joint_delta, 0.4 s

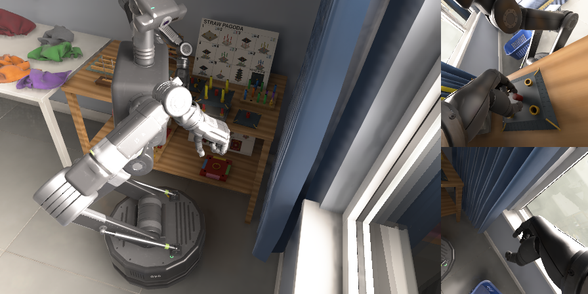R joints 80 121 -23 141 123 -82 28, 206 -336 1129, 0 0 -100, 100 9 0, 23, tips 15 20 125, 15 73 125, 7 44 74, -10 40 66, -22 39 59. L joints 56 113 -95 126 124 -55 -113, 133 382 795, 0 0 -100, 18 98 0, 12, tips 15 -27 124, 15 -64 126, 6 -44 74, -10 -40 66, -22 -39 59. Torso joints 248. Base. Camera 105 -950 1757, 14 70 -70, 99 -12 8

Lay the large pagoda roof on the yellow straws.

Rt500500500i500500500m500500500r500500500l500500500 L500501501500500500500489t500492500i501509500m500500501r500500500l501500500
